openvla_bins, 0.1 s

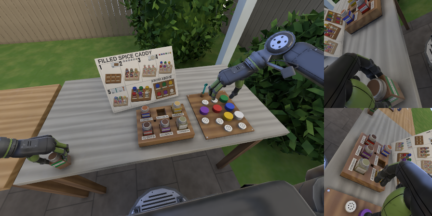R 251 -50 513, 0 65 76, -100 1 -1, 61, tips 15 9 125, 23 84 126, 6 85 125, -10 41 66, -22 39 60. L -427 202 503, 0 65 76, -87 37 -32, 42, tips 15 -15 125, 24 -72 126, 6 -72 126, -10 -40 66, -21 -40 59. Base. Head -11 50. Camera 572, 0 -64 -77

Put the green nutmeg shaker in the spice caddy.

128 128 128 128 128 128 161 128 128 128 128 128 128 128 128 128 128 128 128 128 128 128 128 128 128 128 128 128 72 128 127 128 128 128 128 128 130 127 128 128 128 128 128 128 128 128 128 128 128
